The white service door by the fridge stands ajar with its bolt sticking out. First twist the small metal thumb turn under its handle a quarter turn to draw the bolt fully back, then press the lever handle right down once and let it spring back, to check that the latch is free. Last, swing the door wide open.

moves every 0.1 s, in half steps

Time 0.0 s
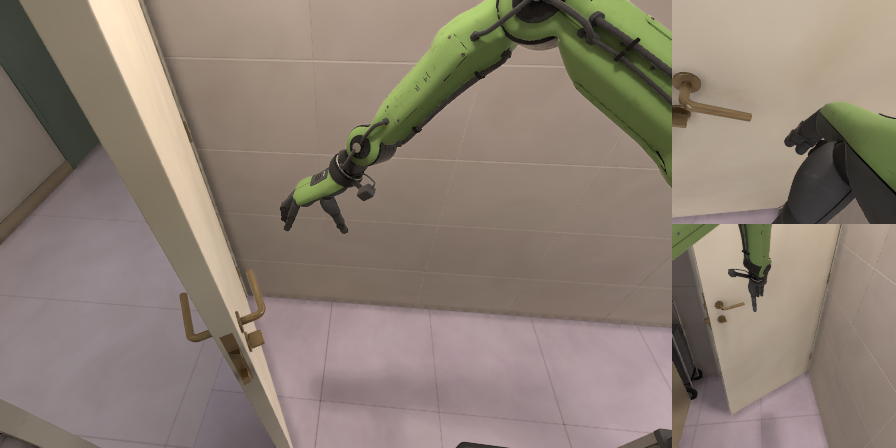C546 R488633376500600500401500512096t515488623i521606624m504606625r487607622e561531367

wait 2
Ri501500500r500489501
Ri502500500m501500500r500458494
Rm502500500r502436467
Rm502500500r503448447
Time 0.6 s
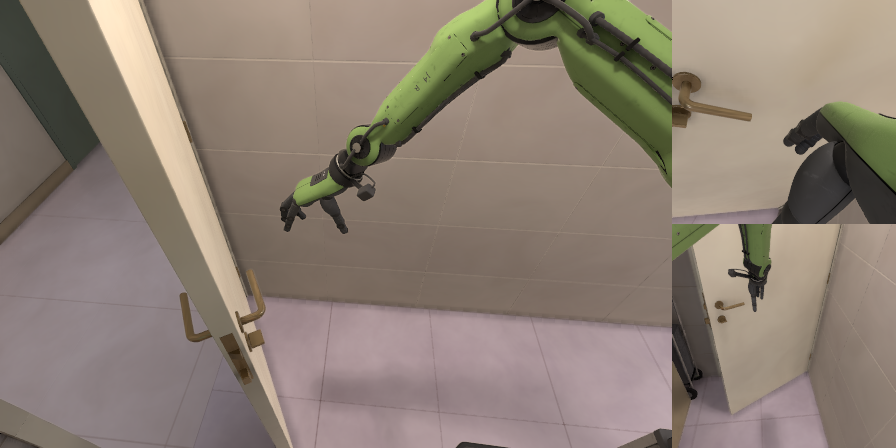C546 R488633376500600500401500512096t515488623i523605624m505606625r488564614e561531367

Ri501500500r502476456
Rr501496478
Rr500499493
Rt500501500i500499500m500499500r500501495
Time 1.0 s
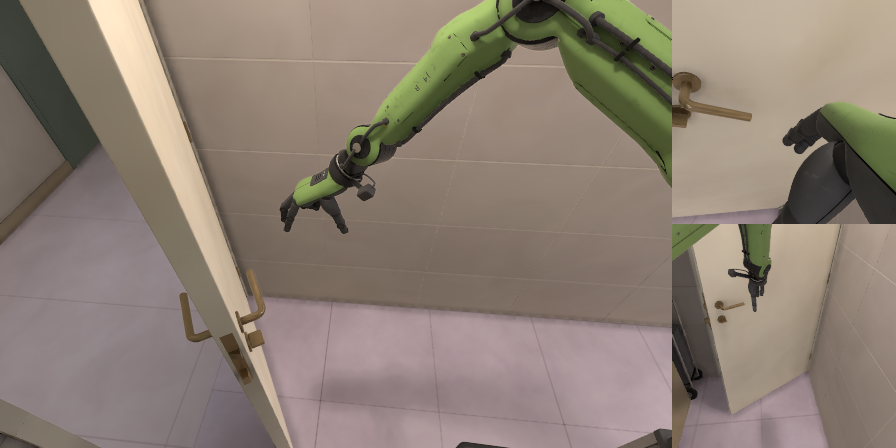C546 R488633376500600500401500512096t515488623i524605624m506606625r490539570e561531367

R506498502497502501500t500509501i500488501m500491500r500501496
R516496504492506503500t500511501i500485501m500488500
R531494510483514506500t500515501i500487500m500488500
R545492517474522511500t500512500i500489500m500488500
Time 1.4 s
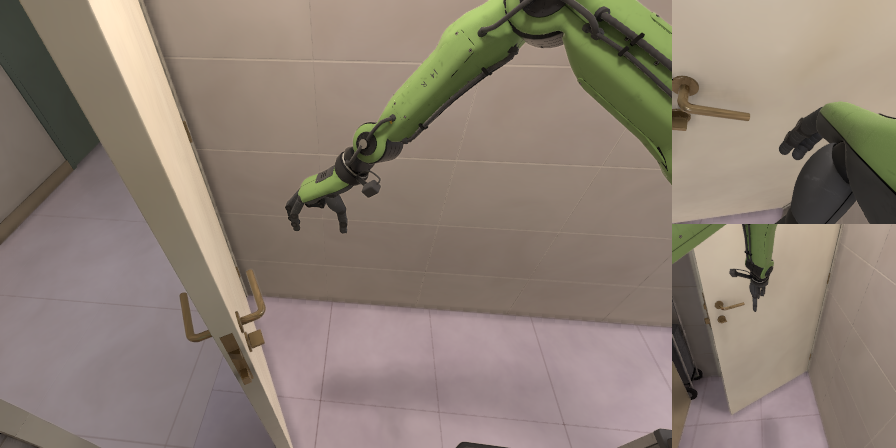C546 R491633377498600494401499517079t515499624i524591625m506595625r490540566e566531371

R555490519464530516500t500513500i500488500m500488500
R558494516458534520500t500513500i500487500m500488500
R553498512455534523500t500513500i500488500m500488500
R545502505454534525500t500511500i500488500m500488500
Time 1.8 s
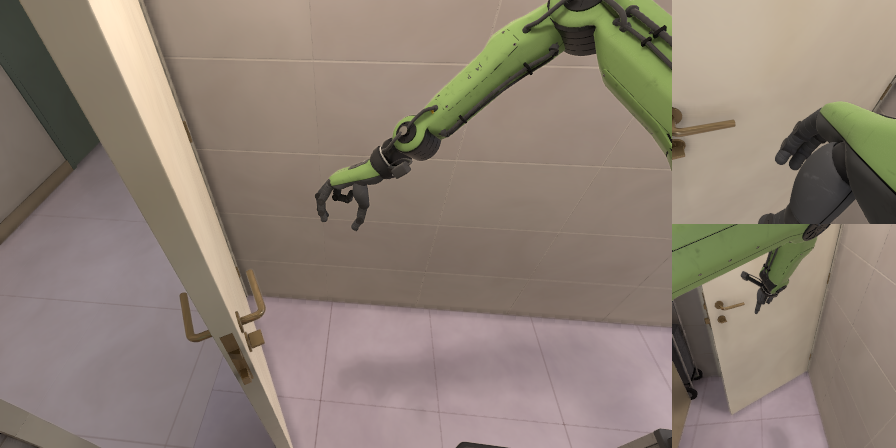C546 R502631379479592468409493541048t515515624i524576625m506580625r490540566e589540386

R536506501454534525500t500509500i500489500m500488500
R529512498454532525500t500509500i500495500m500489500
R523516496454534525500t500503500i500497500m500495500
R516518491454534525500t500503500m500496500
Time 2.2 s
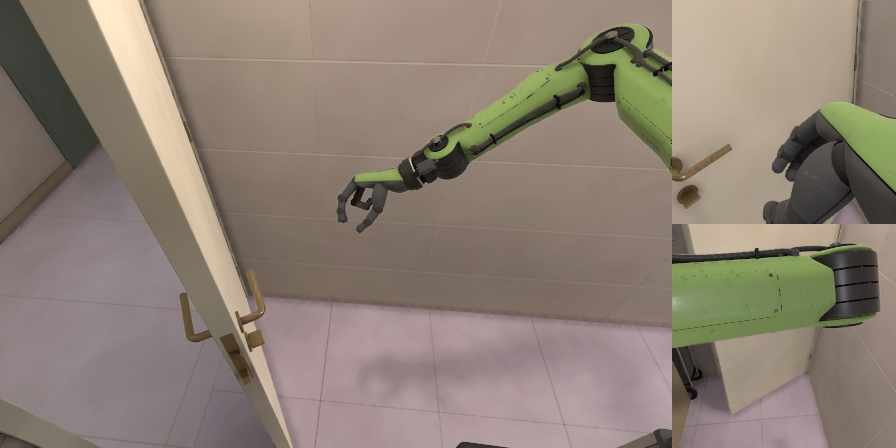C546 R508632378452571449424495564027t515525624i524567625m506567625r490540566e613563394

R510522491454534525500t500502499i500497499m500498499
R505526487453534522500t501513497i499493498m500493498r500500498
R498530484453534522500t500504499i500498499m500498499r500500499
R492534482453534521500t501510497i499496499m500495498r500500498
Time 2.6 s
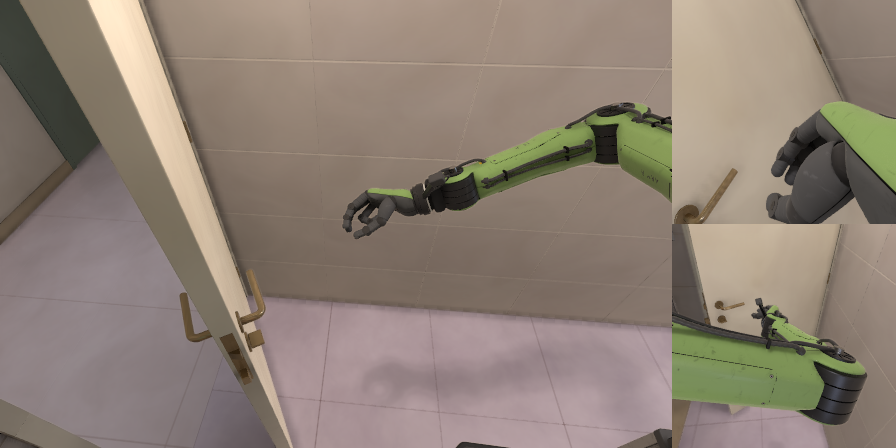C546 R508636376428541444442509581014t516533623i523562624m506562624r490540565e626593388

R485538479452534520500t499495501i501504501m500503501r500500501
R478540474449534517500t499495502
R471544469447534514500r500500502
R465550467447534509500t500497501
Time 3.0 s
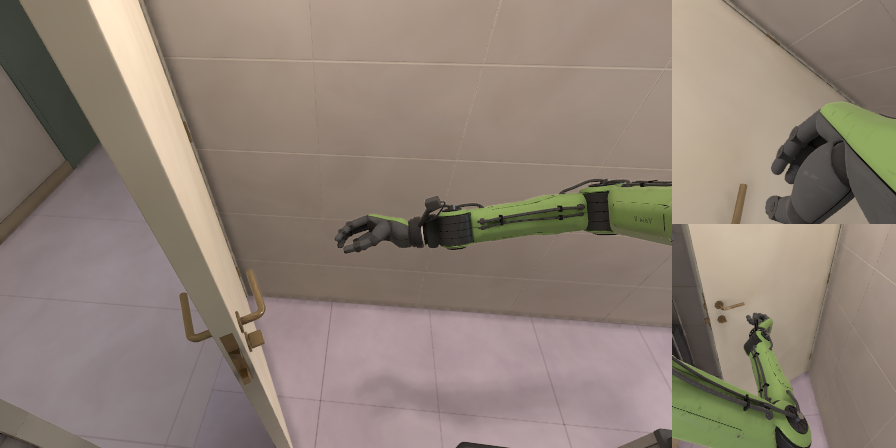C546 R503644371412512455461534586021t515529624i524565625m506565625r490540566e628622370

R457554462446534507500
R450558457445532502500
R443562452445530498500
R439564448445528494500
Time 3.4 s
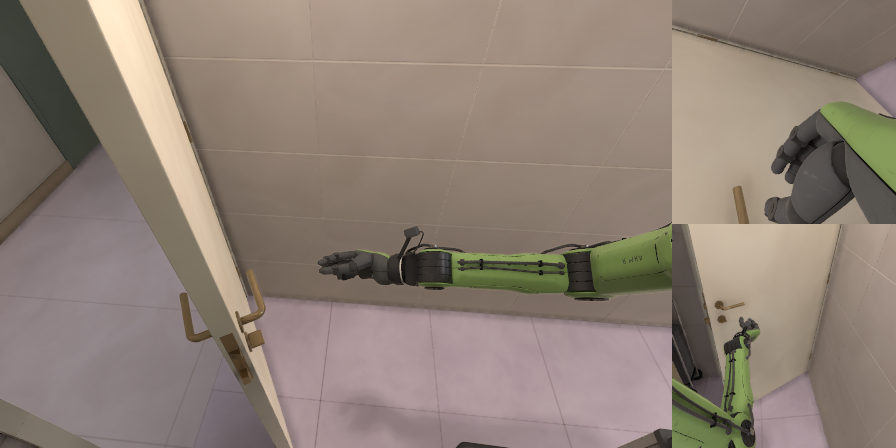C546 R492655363403495476479565573022t515528624i524565625m506565625r490540566e616642347

R436566443446526490500
R433566440447524486500
R436562439451522483500
R441556441454520480500
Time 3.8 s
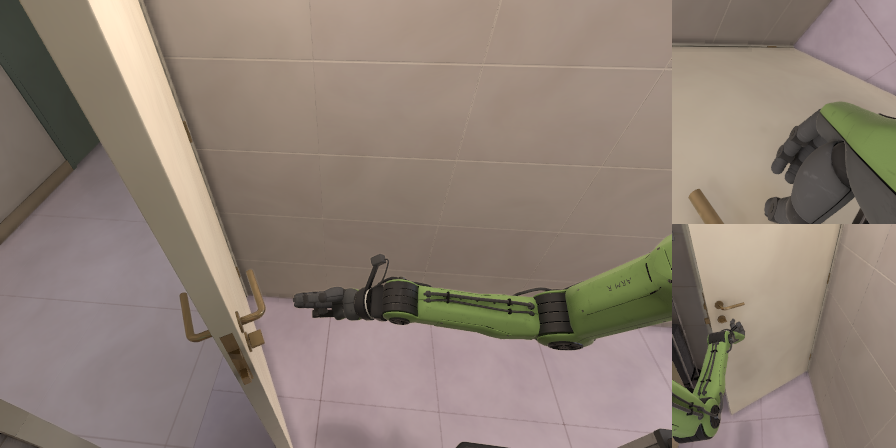C546 R478669352400498496496590544022t515528624i524565625m506565625r490540566e598647329

R451548449462516481500
R463536458470514484500
R476524469479510488500
R485514477487506490500
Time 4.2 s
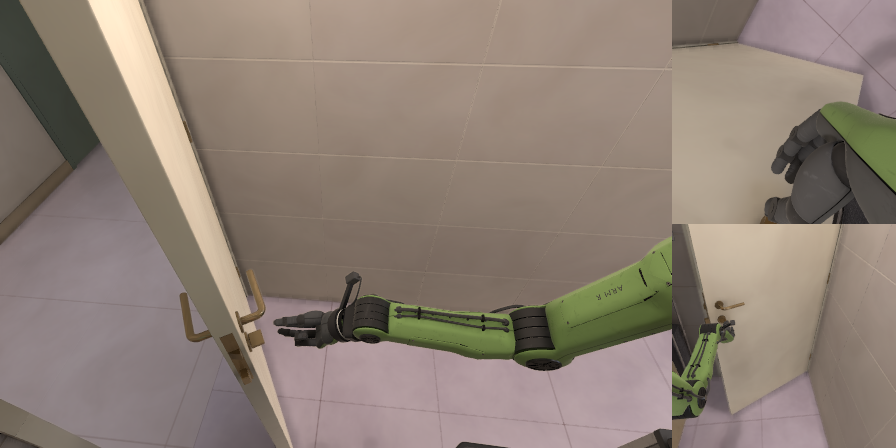C546 R469678343401509506510597521022t515528624i524565625m506565625r490540566e585645321

R492508488493502495500
hold
hold
R501500498
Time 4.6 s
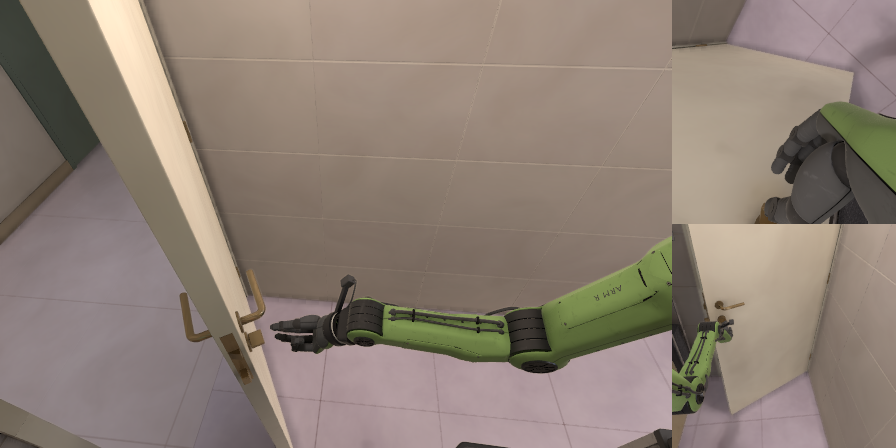C546 R468679342401511507512598518022t515528624i524565625m506565625r490540566e583645320

R492500493500498506500
R481500488500498511500
R470500484501496509500
R462500483500496504500
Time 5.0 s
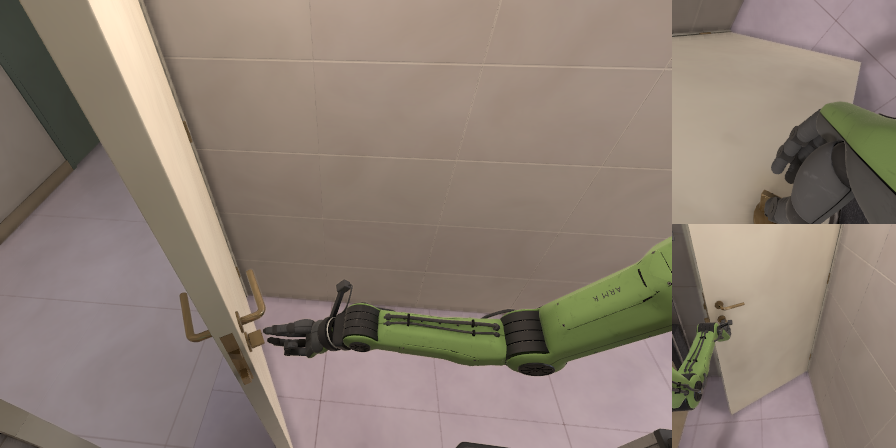C546 R463679339400506505507598519022t515528624i524565625m506565625r490540566e581644318

R463498484500496500500
R471500487
R482500491500498500500
R490498494
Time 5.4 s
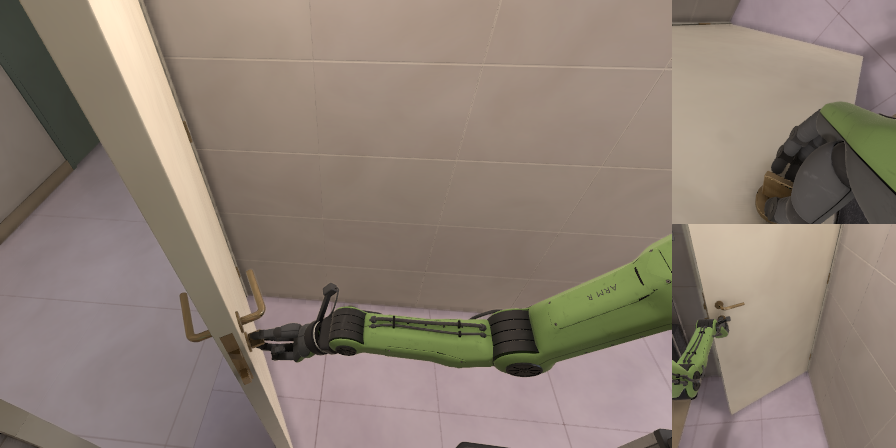C546 R458679337400506503506598518022t515528624i524565625m506565625r490540566e575642317

hold
R498500499
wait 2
Rt500505500i500497500m500497500
Ri500496500m500496500
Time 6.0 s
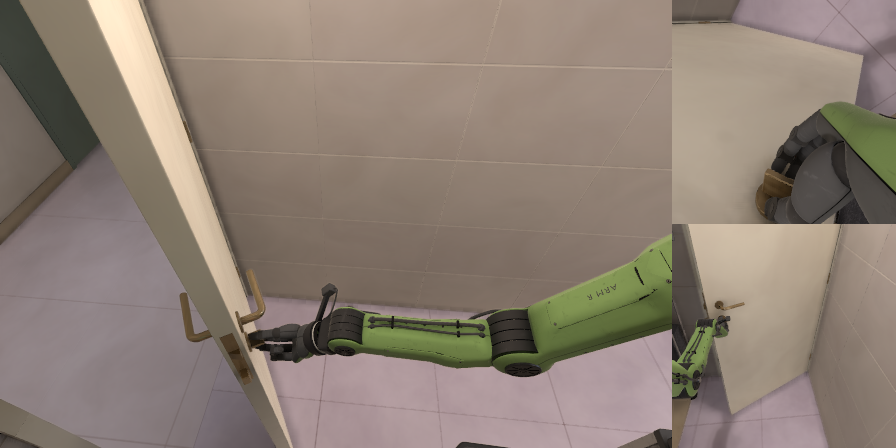C546 R457678337400506503506598518021t515528624i524565625m506565625r490540566e574641317

Rt500505500m500496500
Rt500504500i500496500m500496500
Rt500504500i500496500m500496500
Rt500504500i500496500m500496500
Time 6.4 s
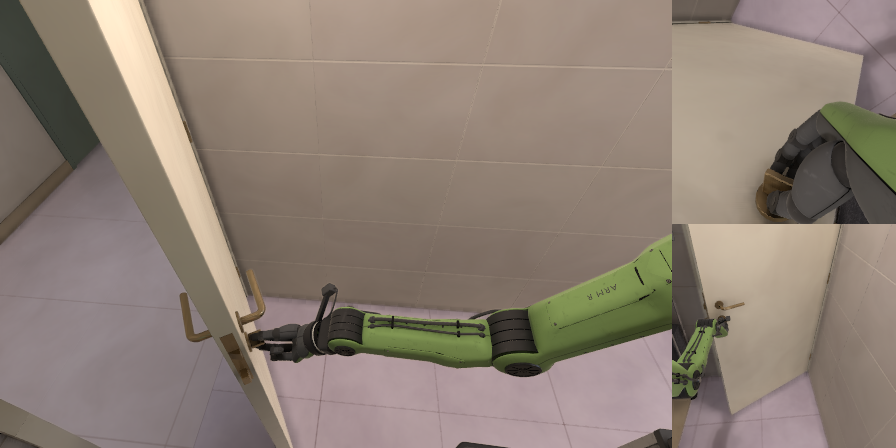C546 R457678337400506503506598518010t515534624i524560625m506559625r490540566e574641317

Rt500504500i500496500m500495500
Rt500499500i499500500m500495500
Rt500499500m500495500
Rt500502500i499499500m501500500
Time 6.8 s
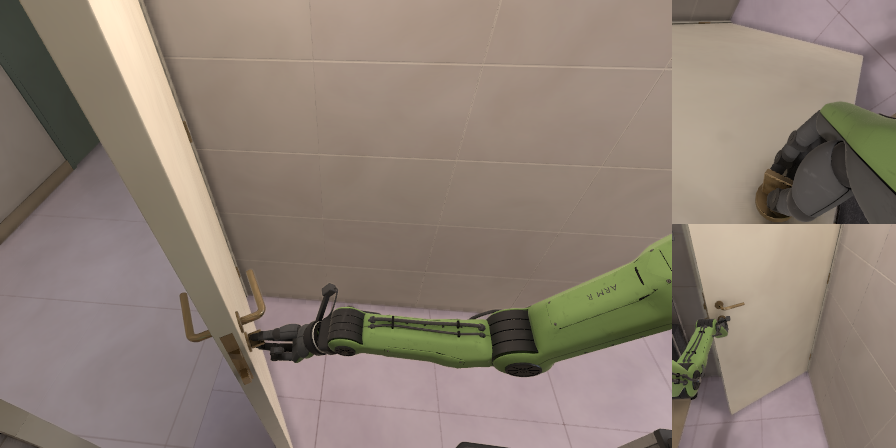C546 R457679337400506503506598518007t515535625i523559625m506555626r490540566e574641317

Rt501518494i499491497m500494496r500500498
Rt504533485i498484494m499487492r500500497
R500500500502498501500t506541476i496479490m498481488
R500502500507496503500t505539477r500500497
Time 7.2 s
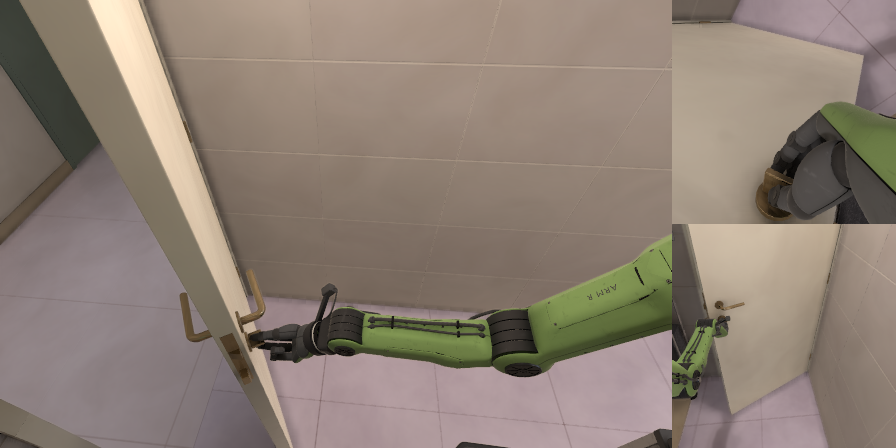C546 R457678337400505502506598519002t516538624i525557625m507554625r490540564e574641317

R501502503512492507500i494479490m498481488r500500497
R502502505525484514500
R502504507538478519500r500500497
R500504506550474521500
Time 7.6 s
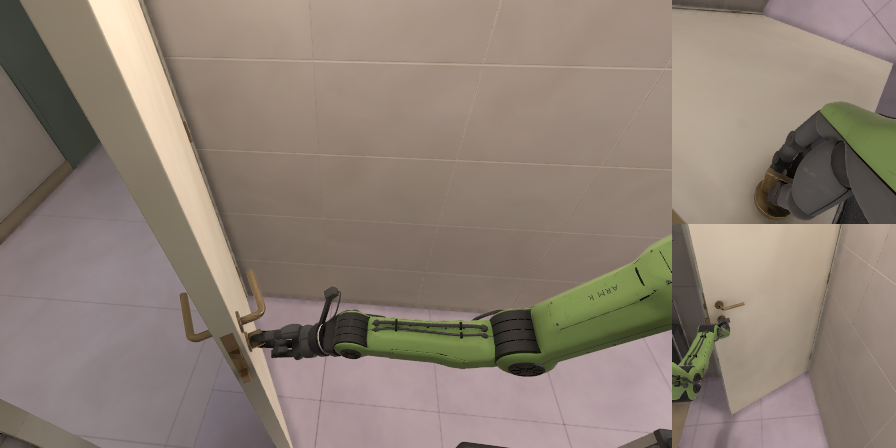C546 R457679337400497492494593535001t516538624i525556625m506554625r490540560e576642318

R500502506556472522500r500501497
R498502506559474521500
R498500506559478519500
R499500504560480517500t505539477m498482489r500501498
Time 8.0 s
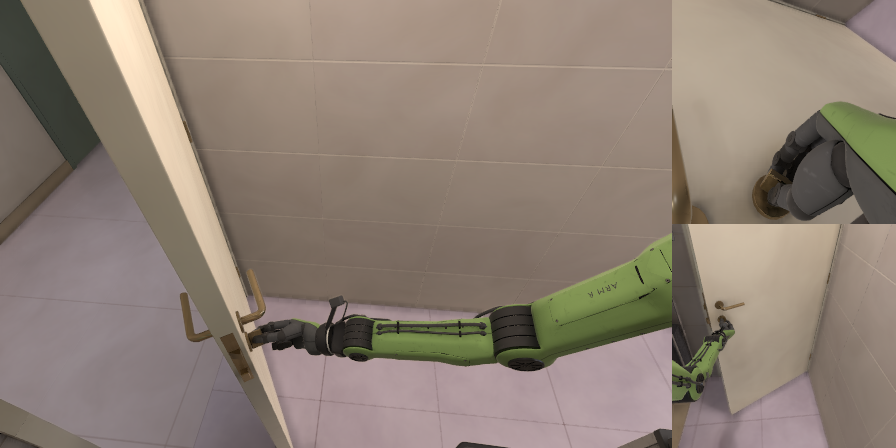C546 R457679337405490470472569567001t516538624i525555625m506554625r490541558e576642320

R499498504561482515500
R497498501561486513500
R497496501562488511500
R498496499562490511500
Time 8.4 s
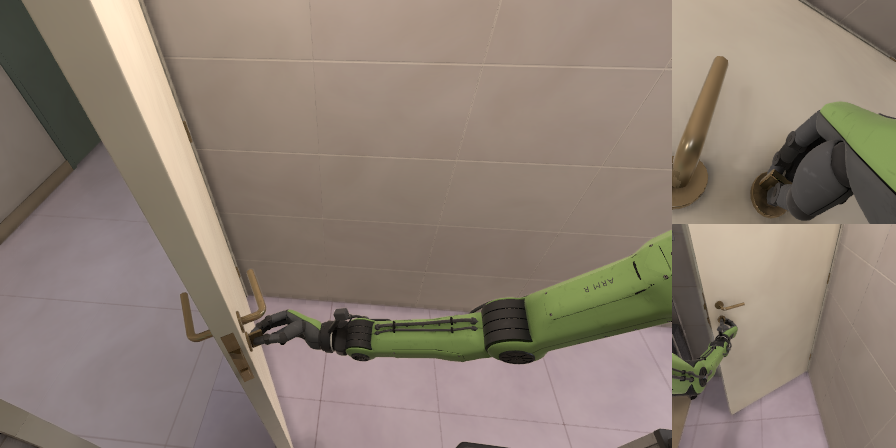C546 R457679338409496458460536584001t517538624i525555624m507553625r490542556e573640322

R498496499560492510500
R499496497561494509500
R499496497562496507500
R500496496555498506500
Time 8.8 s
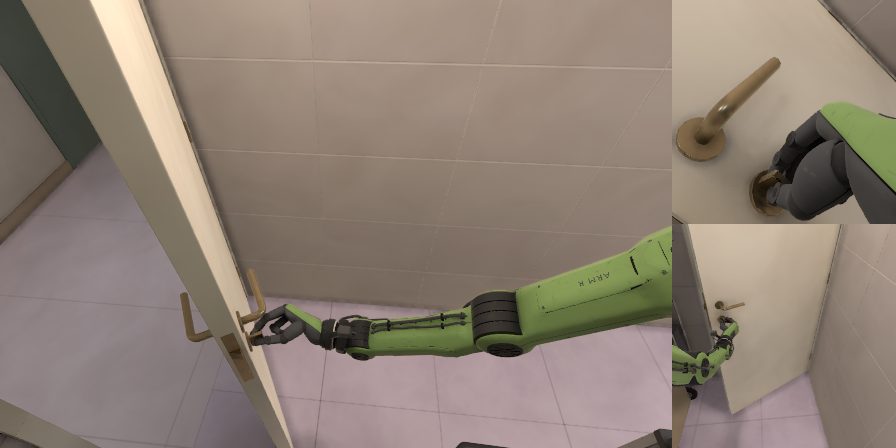C546 R457678338411511455454488588001t517538624i525555624m507553625r490542556e568637323

R500496496547500505500
R498498495535500503500
R498498495523500502500t502541476m498486491r500501500
R498498493511500500500
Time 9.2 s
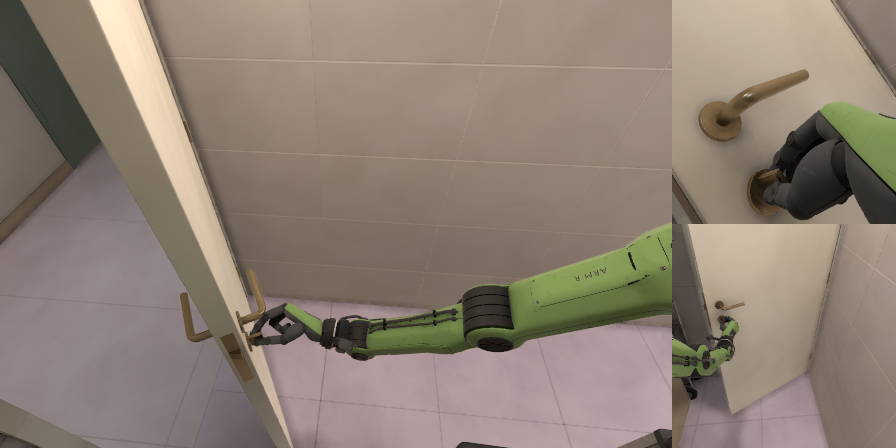C546 R457678338411520460455464582001t520537624i525556625m506550624r490542556e563633324

hold
hold
Rt499541476m499488493
Rt499532484i496484493m500491495
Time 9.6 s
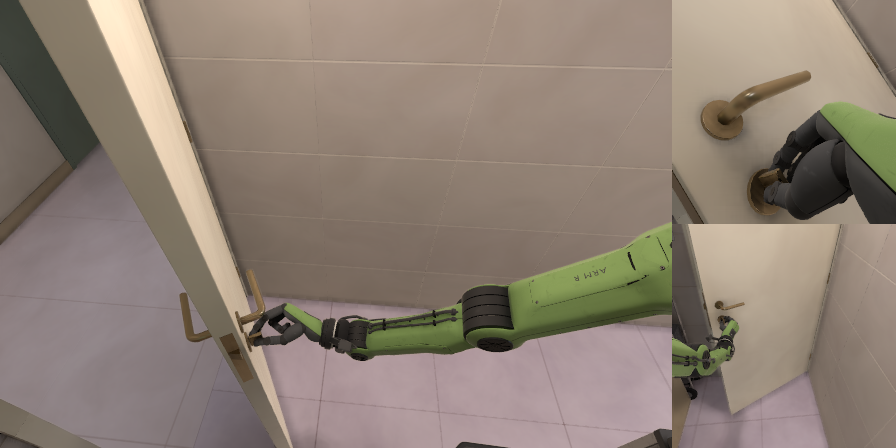C546 R457678338411520460455464582001t520537624i525557625m506550623r490543556e564634324

R501498496498500499500t499512496i498494498m499497498
R501498496496500500500t500499500i500501500m498500499
R503498497494500500500t500498500i500502500m499502500
R507498498492500499500t500497500i501503500m500503500
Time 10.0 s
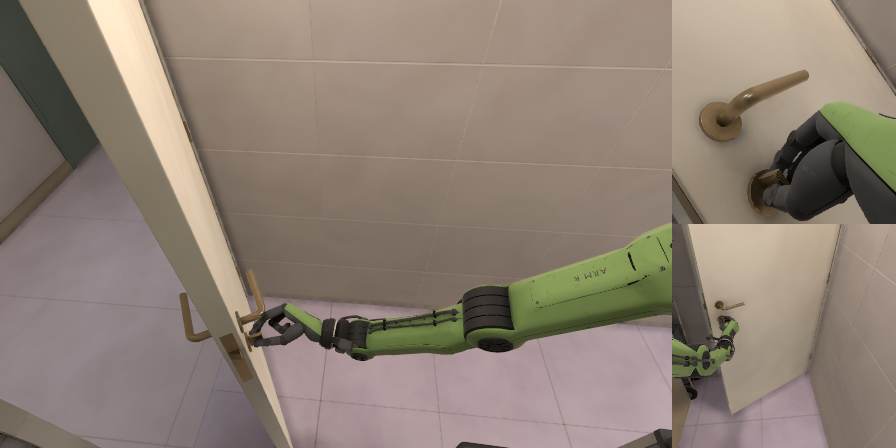C546 R457678338411519459455466583005t520535625i525559625m506552624r490543556e564634324

R514500503490500498500t500496500i500504500m500504500
R522500509490500498500t498489500i501512500m500515501r500498504
R535502514t497482500i499521500m500524501r500497506
R541498520504500500500t496477500i499525500m500524501r500498508
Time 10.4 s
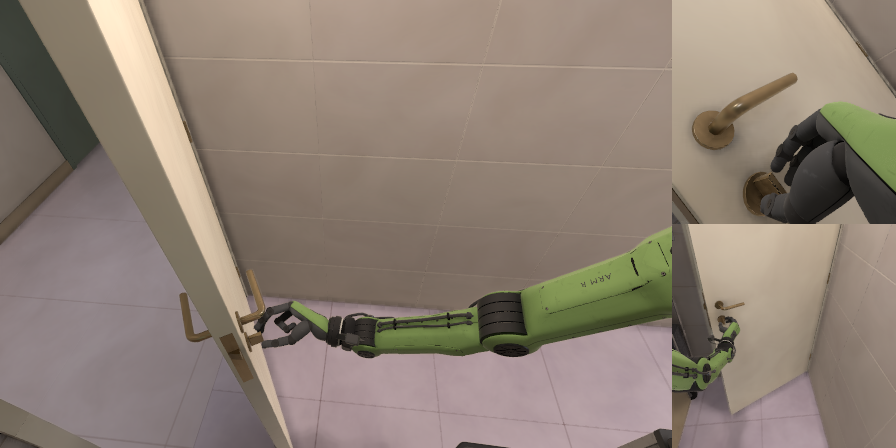C546 R461678339411517458454472584021t519528625i525567625m506562625r490542558e573640324

R536488529523500502500t497474500i499526500m500527501
R528476539541502505500t498479500i499518500m500521500r500500504
R525466546557502507500i500509500
R524460550565504508500
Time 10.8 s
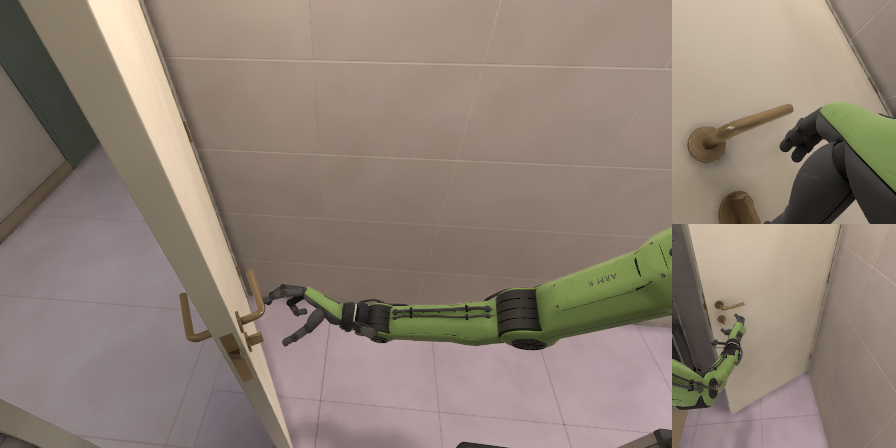C546 R469674347410526464456449574083t515498625i524597626m506595625r490540565e583643330

R516456547570506508500
R504452540571508504500
R485452528569512499500
R468458517567514494500
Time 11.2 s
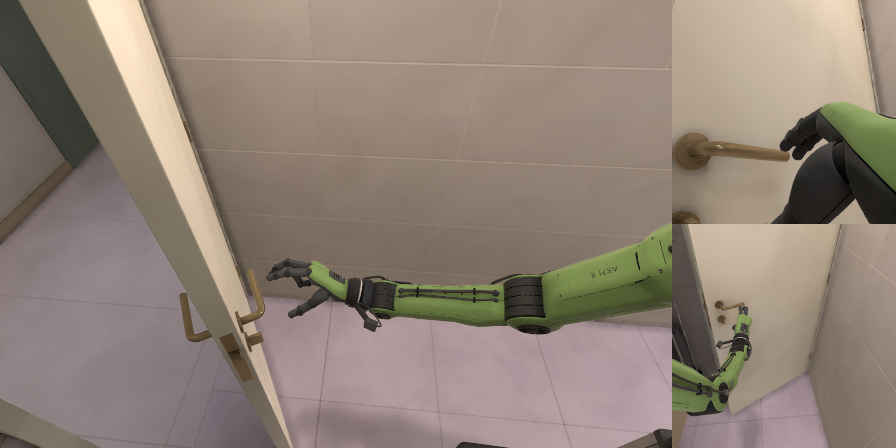C546 R470666356408536483460420545085t515497625i524597626m506596625r490540566e587642336

R458470509560516489500
R457482505551514485500
R470496501536510486500
R483500500521506491500
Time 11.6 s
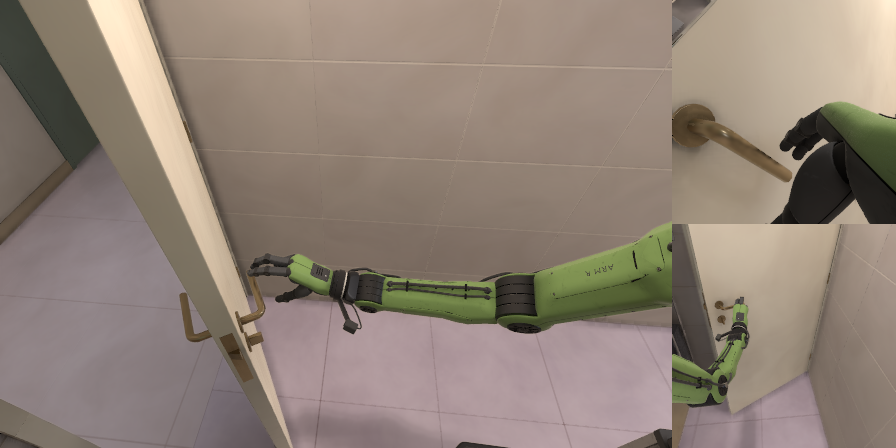C546 R462661359412547511455412513085t515497625i524597626m506596625r490540566e582641335

R494502500510502495500
hold
R500500500500500500500
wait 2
R500506500
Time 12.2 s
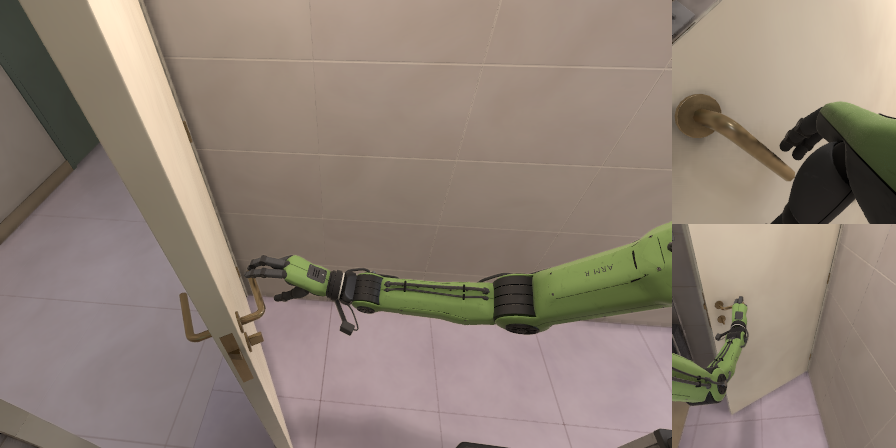C546 R461661359413548514453412509085t515497625i524597626m506596625r490540566e582641335

R500514500
R503522499499500497500
R503526497496502494500
R506532496487502489500
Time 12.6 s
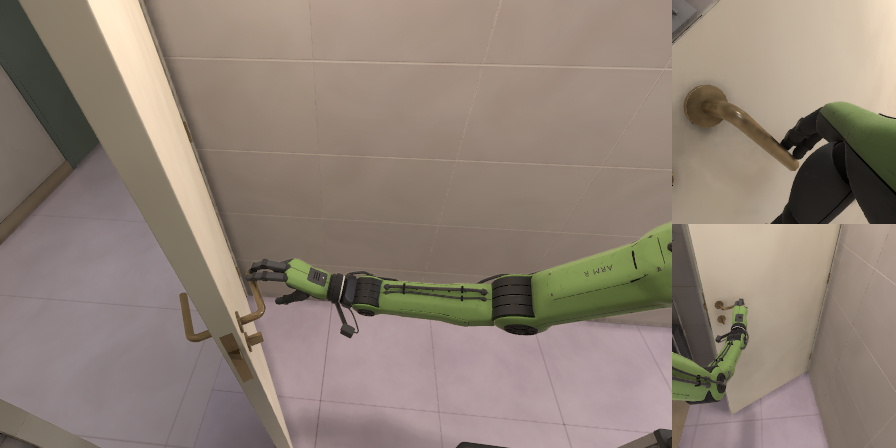C546 R461665359414549514452413510087t515497625i524599625m506598625r490540566e581640334

R507538492476502484500i499498500
R508544486466502483500i499496501m501497501
R507544481462502483500i499493501
R508542479463504484500m501494501
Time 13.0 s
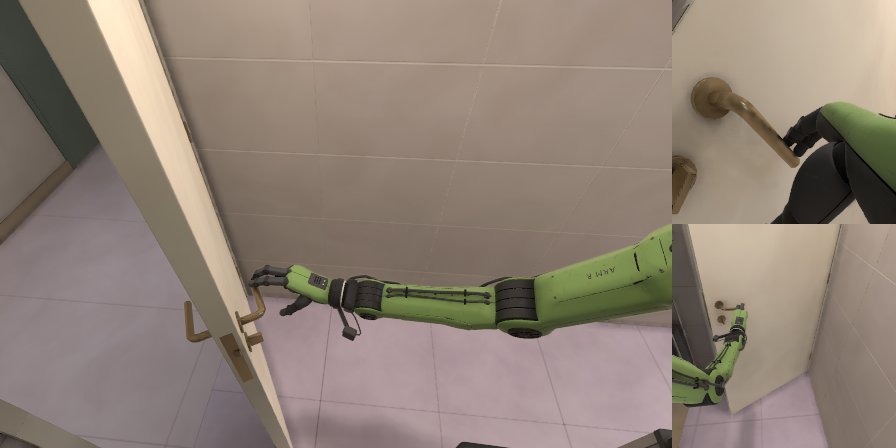C546 R463671357419558503445422529090t515497625i524603624m506601625r490540566e582641333

R508538479468504483500i499490502m500493501
R508536479473504485500i499489502m500492501
R508534479477504487500i498488502m500491501
R508532479480504486500i498487502m500490501
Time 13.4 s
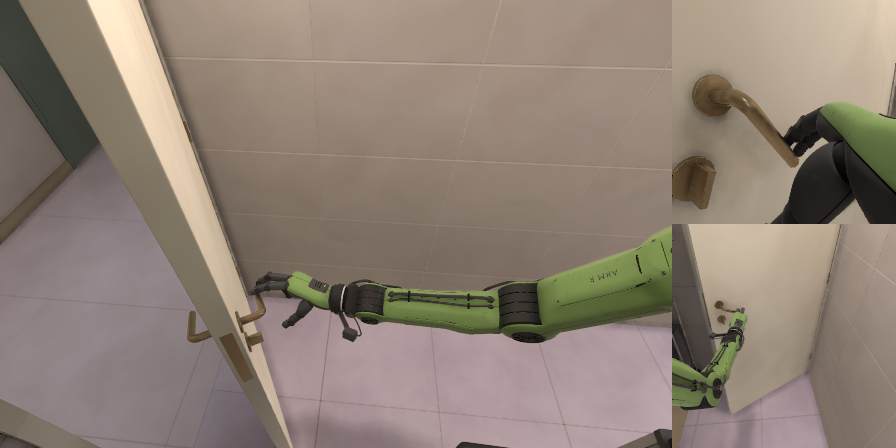C546 R464675353423563493441433544090t515497625i525602624m506601625r490540566e583642331

R508532479480504486500i498486502m500490501
R508532479484504487500i498485503m500490501
R508532479485502488500i498484503m500489501
R507534481489502489500i498482503m500487501
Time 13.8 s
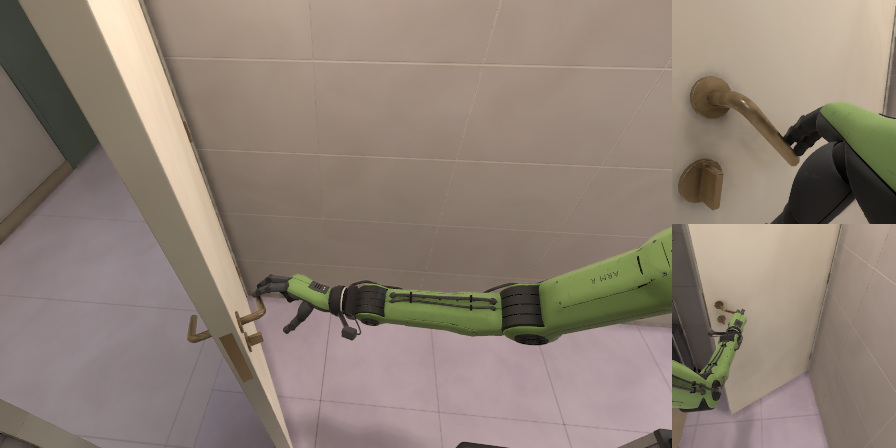C546 R464676352425565487440440552091t515497625i525603624m506602625r490540566e584643331

Ri497480502m500485501
Ri497479502m500484501
R507534483i497478502m500483501
R507534483499500491500i497477503m500483501
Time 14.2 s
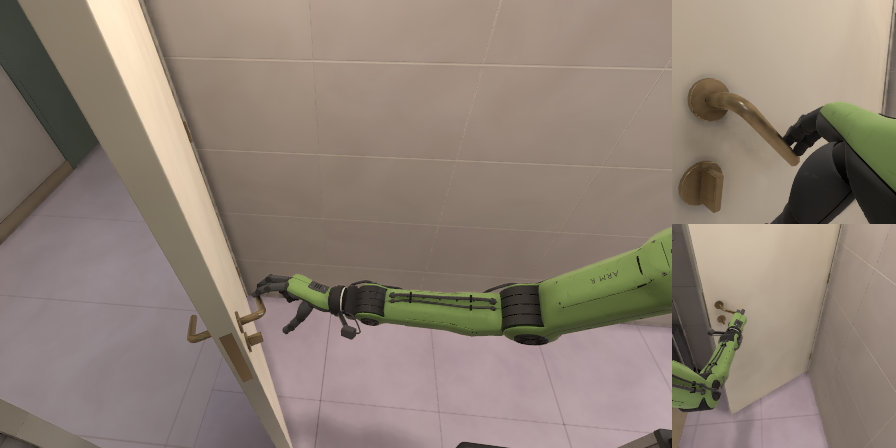C546 R464675352425564487440441553090t515497625i525602624m507602624r490540566e584643331

R504530489505498493500i497476503m499482501
R501522496515498495500i496475503m499481501
R500512506528496500500i496476502
R499498514538494506500i497478501
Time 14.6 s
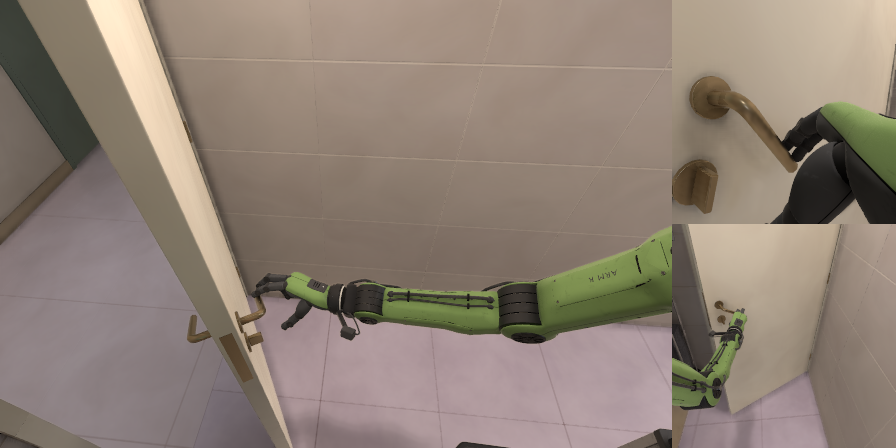C546 R463675354423563493441433544081t515497625i523594626m506592626r490540566e582642331

R497484520549494512500
R497472520552496516500i498485501m501494500
R497462514543498517500i499488501m501498500
R498458506530498516500i499490501m502501500
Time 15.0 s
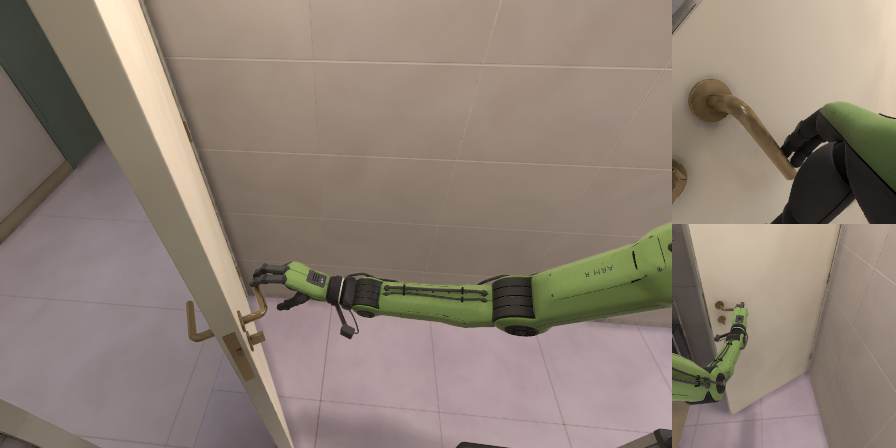C546 R461666359416553511449415516075t515497625i522588627m505586626r490540566e581641334

R505462504517498511500i500493500m502503500
R517474507509498505500i500496500m501505500
R537486516507498503500i501499500m500506500
R551492524511496504500i501505500m499507500
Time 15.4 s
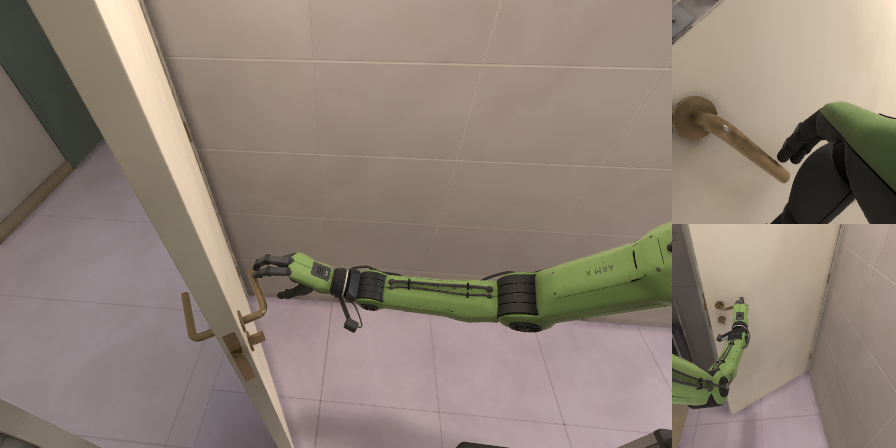C546 R463660360413547514454412508075t515497625i522583627m507590626r490540566e585641337

R548500525513496505500i502511499
R536506518513498505500i501511498
R516506508
R504504501i500504499m500501499
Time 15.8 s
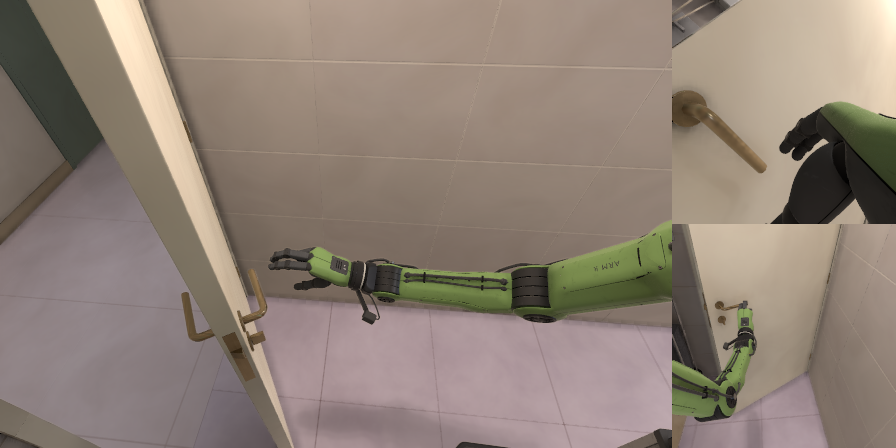C546 R472660365411543516457410499084t515497625i523595625m506596626r490540566e592642341

hold
hold
Rt512489497i498493500m498493500r500496502
Rt517482494i498482501m498485501r500500508
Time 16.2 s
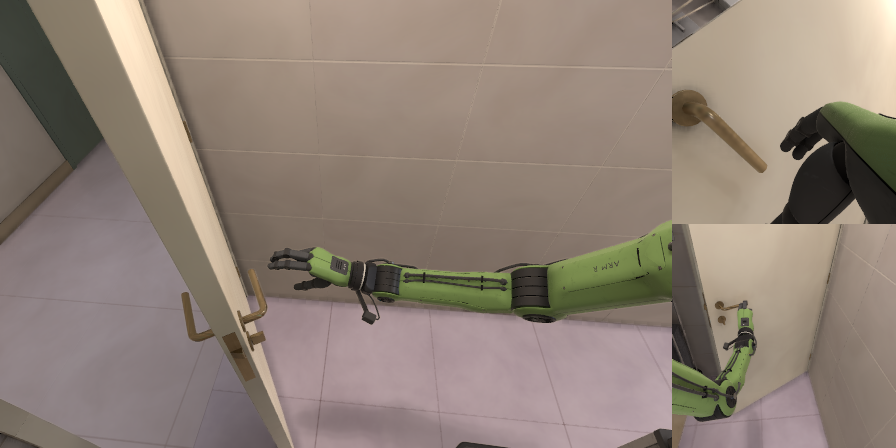C546 R472660365411543516457410499085t518495625i523595625m506595625r490539566e592642341

Rt517483494i500487502m497490503r500501508
Rt516490494i501482499m499483497r500501508
Rt516497496i501482498m500483496r500499506
Rt516499496i499482497m500483496r500498505
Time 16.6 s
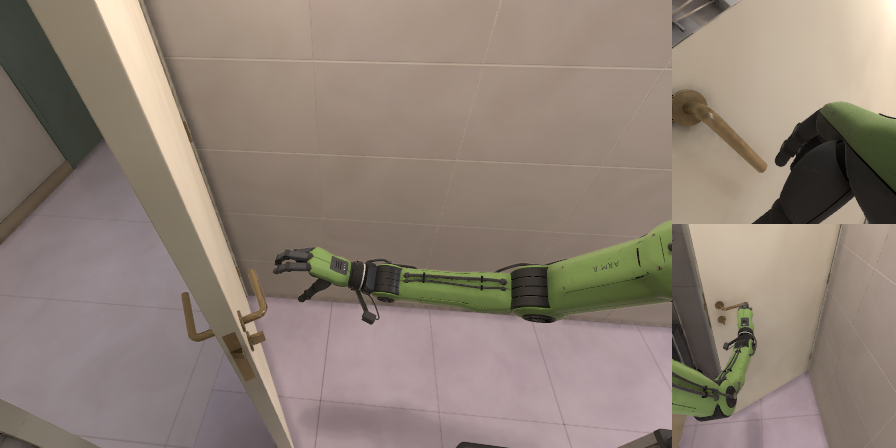C546 R472660365411543516457410499080t540478618i523572625m504575624r490539576e592642341

Rt514500496i499483495m501484494r500499505
Rt517501494i498484494m501485493r500499505
Rt517502493i499484493m501486493r500499505
Rt514501494i499486493m500488495r500499505
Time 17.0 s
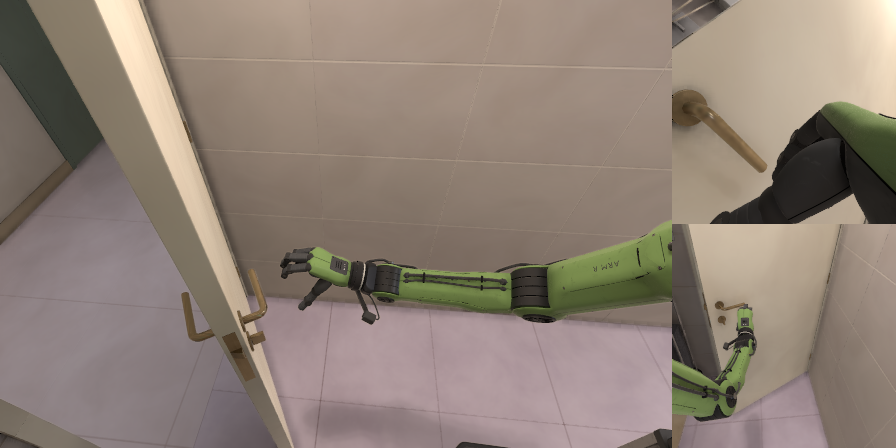C546 R472660365411543516457410499062t558479612i521554620m505558617r490537582e592642341

Rt513502494i499487493m500489496r500499505
Rt513502493m501489495r500499505
R501500498502500501500t514503492m501491496r500500505
R501504486506500502500t514504490r500500505
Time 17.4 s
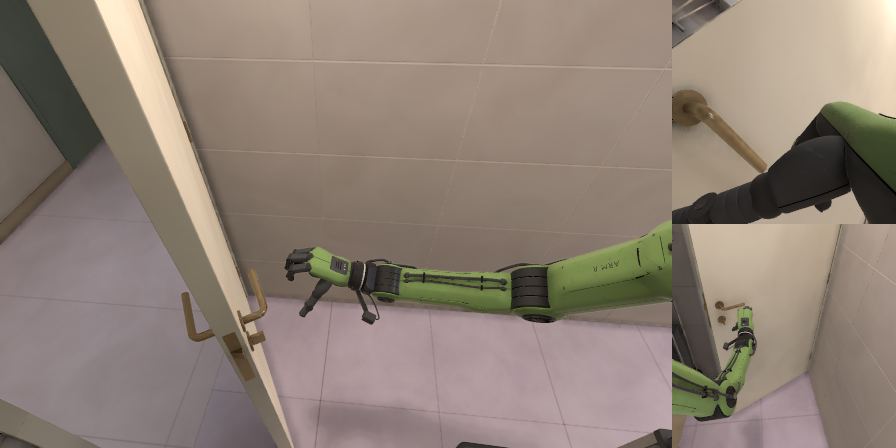C546 R472660365411543516457410499045t576481604i520539612m505543611r490536588e592642341

R500508468512500502500t514504490m500498499r500500505
R498512439525502503500t512504490r500500505
R498516411535506505500t509503492r500500505
R495524385543510504500t511504490r500501505
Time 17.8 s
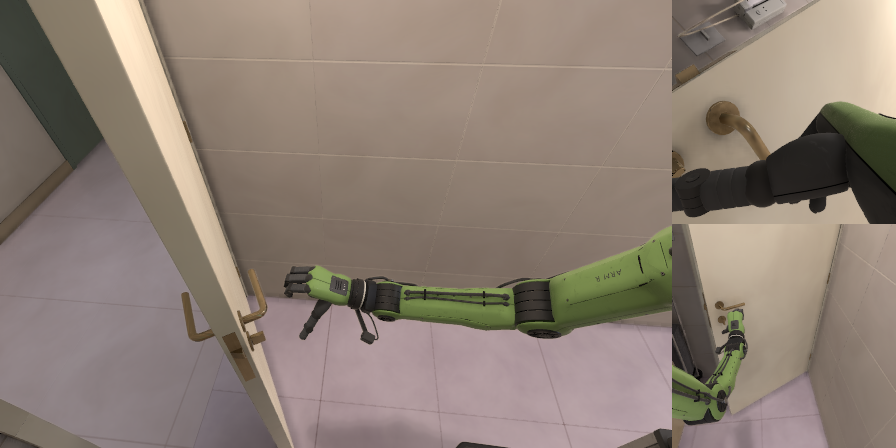C546 R471663354410537525459410485038t594486591i520538612m505540610r490536596e592645332

R492526372548514499500t509503492r500501505
R483530367550516494500t509504491r500501505
R472530373551516485500t511507487r500502505
R459530385549512478500t511507484r500502505
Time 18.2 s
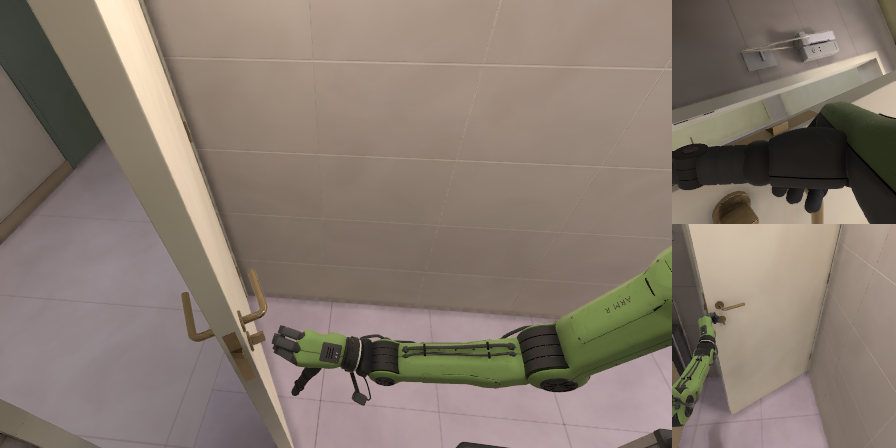C546 R467669327416528546452423459032t605492578i520538612m505540610r490538602e588647311

R447528400549506472500t510507484r499502505
R436524428552502466500t508507485r499502504
R427518455552496465500t506505489
R427514478552494466500t505506488
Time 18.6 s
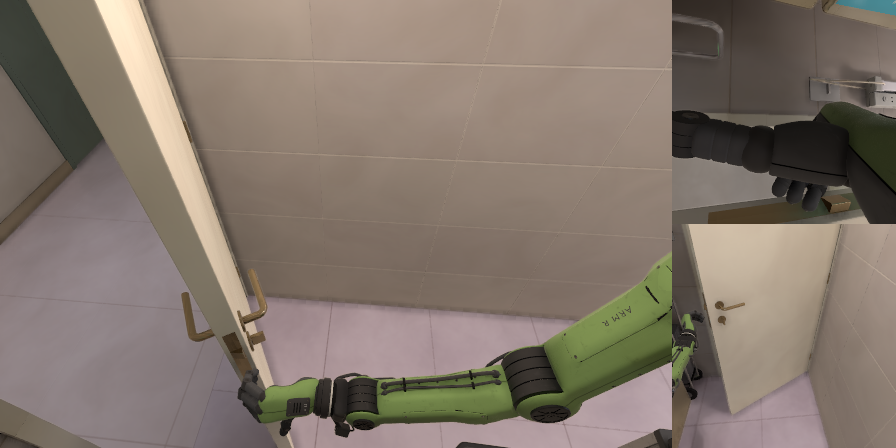C546 R455674311423527558437456436023t617501559i520538612m505540610r490540608e575642301

R433510496549492468500t505507485
R449510515543492472500t505509482
R467508530535494477500t503507486
R482508536526496482500
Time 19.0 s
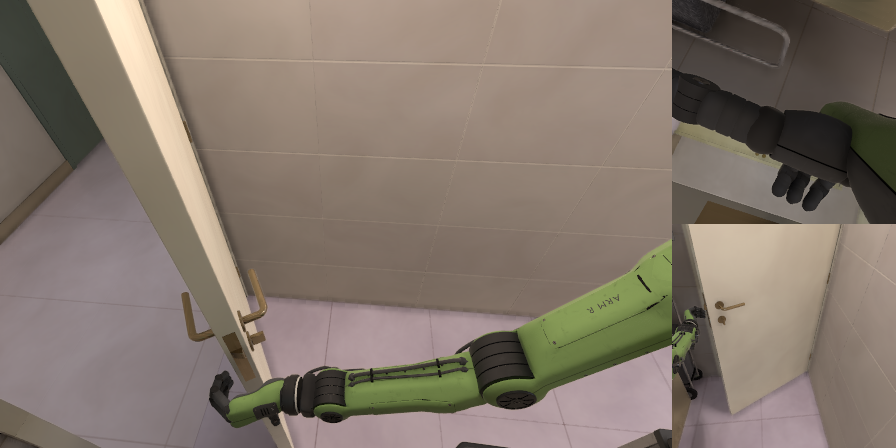C546 R444676314425523562435492424014t623510540i520538612m505540610r489540608e562634304

R487504534520498486500
R492506525514498491500
R496502516508500495500
R499502508
